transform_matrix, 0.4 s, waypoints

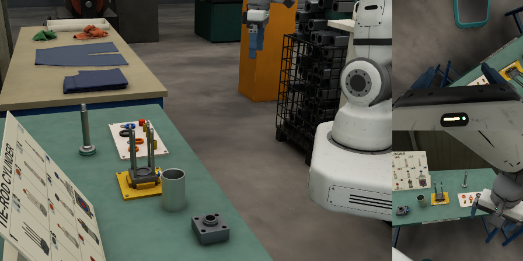R 372 -209 300, 0 0 -100, 0 100 0, 110. Base. Camera 159 1067 573, 28 -88 -39, -95 -30 1
matrix: -1.000 0.000 0.003 0.372 0.000 1.000 0.000 -0.209 -0.003 0.000 -1.000 0.300; gripper: 0.110
base: 0.000 0.000 0.000

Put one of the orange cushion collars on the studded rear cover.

matrix: -1.000 0.000 0.000 0.376 0.000 1.000 0.000 -0.208 0.000 0.000 -1.000 0.300
base: 0.061 0.003 0.074
